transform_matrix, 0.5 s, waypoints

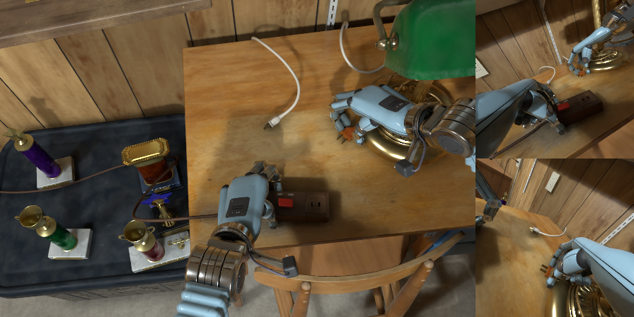R 528 -359 16, 2 9 -100, 98 -22 0, 28, tips 16 66 126, 25 110 127, 7 111 127, -9 63 72, -20 61 63. L 553 -138 24, -24 -19 -95, -61 79 -1, 47, tips 16 -57 128, 26 -120 127, 7 -120 127, -9 -63 62, -21 -62 55. Camera 366 89 794, 34 -30 -89, -76 -64 -8
right matrix: 0.220 0.975 0.020 0.528 0.971 -0.221 0.092 -0.359 0.094 -0.001 -0.996 0.016; gripper: 0.028; thumb: 0.016 0.066 0.126; index: 0.025 0.110 0.127; middle: 0.007 0.111 0.127; ring: -0.009 0.063 0.072; little: -0.020 0.061 0.063
left matrix: -0.754 -0.612 -0.238 0.553 -0.581 0.791 -0.194 -0.138 0.307 -0.008 -0.952 0.024; gripper: 0.047; thumb: 0.016 -0.057 0.128; index: 0.026 -0.120 0.127; middle: 0.007 -0.120 0.127; ring: -0.009 -0.063 0.062; little: -0.021 -0.062 0.055

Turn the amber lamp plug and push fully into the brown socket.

right matrix: 0.221 0.975 0.016 0.528 0.971 -0.221 0.094 -0.358 0.095 -0.005 -0.995 0.014; gripper: 0.019; thumb: 0.016 0.069 0.128; index: 0.026 0.108 0.128; middle: 0.007 0.102 0.127; ring: -0.010 0.063 0.072; little: -0.019 0.061 0.063
left matrix: -0.753 -0.613 -0.240 0.553 -0.584 0.790 -0.189 -0.137 0.305 -0.003 -0.952 0.022; gripper: 0.032; thumb: 0.017 -0.072 0.127; index: 0.025 -0.111 0.126; middle: 0.007 -0.106 0.124; ring: -0.010 -0.064 0.061; little: -0.020 -0.061 0.054
